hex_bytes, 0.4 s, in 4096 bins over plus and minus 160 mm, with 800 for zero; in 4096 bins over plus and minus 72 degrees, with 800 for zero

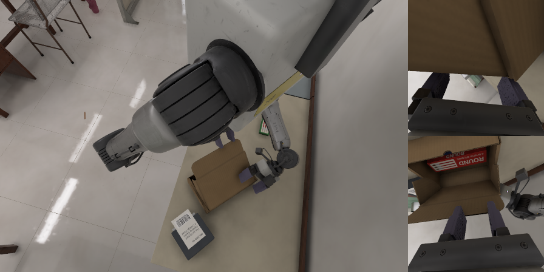R 106 699 298, 35 75 -57, 85 0 53, 40. L 214 819 169, -71 57 -40, 69 65 -30, 88. Base. Camera 923, 4 91 41, 100 -4 0

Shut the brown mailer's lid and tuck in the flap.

9817F292F7FF80C7FB91C800800800800800800107800800800
